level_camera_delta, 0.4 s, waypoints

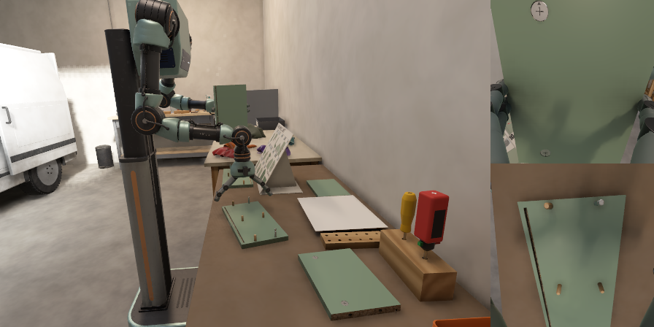R -22 393 989, -1 100 0, 96 1 27, 126, tips 0 -100 127, 12 100 130, -12 99 131. L -68 88 1335, 28 0 -96, -96 -1 -28, 126, tips 0 84 140, 12 -78 143, -12 -79 143. Base. Camera 458, -1 25 97, 100 4 0

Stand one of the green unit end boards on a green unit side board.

R515513452500500500500t500508506i500494503m500495503 L500499499t500468510i500527508m500527508 B500500500
